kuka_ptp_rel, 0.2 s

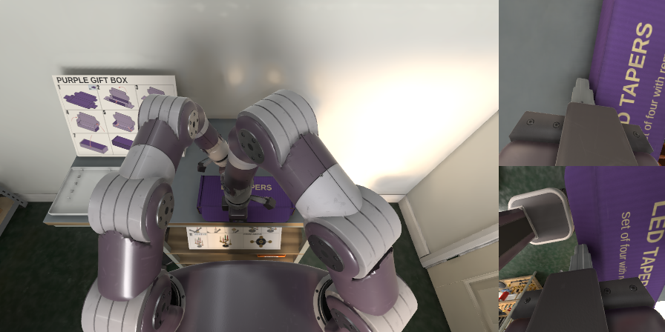R joints -40 35 20 111 2 14 -52, 322 32 51, 0 1 -100, 100 0 0, 0. L joints -9 46 27 80 49 33 -125, 484 25 29, 0 -42 -91, -100 2 0, 0. Torso joints 709. Base. Head 0 55. Camera 12 0 774, 57 0 -82, 0 -100 0

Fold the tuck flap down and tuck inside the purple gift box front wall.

R: PTP_REL {A1 0.02, A2 -0.05, A3 0.03, A4 -0.17, A5 0.47, A6 0.40, A7 -0.32}
R: GRIP(0.4)
L: PTP_REL {A1 0.00, A2 0.20, A3 -0.14, A4 -0.18, A5 -0.19, A6 0.11, A7 0.23}
SET_base({forward -0.4, left 0.0, turn_left 0.00})
